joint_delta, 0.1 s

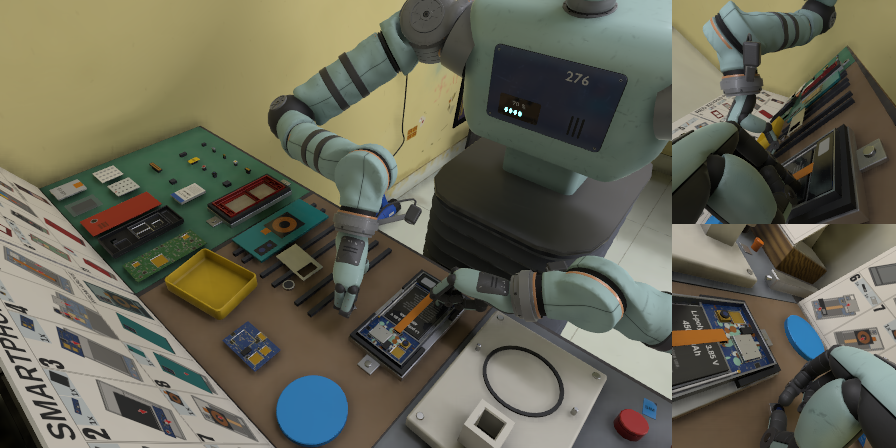R joints 52 45 -51 122 55 -90 78, 479 -75 17, 5 2 -100, 91 42 5, 1, tips 14 29 90, 15 49 92, 6 37 56. L joints 26 43 -37 129 66 -49 5, 385 26 24, 14 -43 -89, -37 81 -45, 0, tips 18 -37 67, 14 -43 105, 5 -37 62. Torso joints 163. Base. Camera 804 197 537, -56 -52 -64, -69 73 1

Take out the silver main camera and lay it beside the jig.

R490496495488481519489499t500503499i500498499m500500500 L501493493486494500494500t500500500i499493501m500500500 B500500500
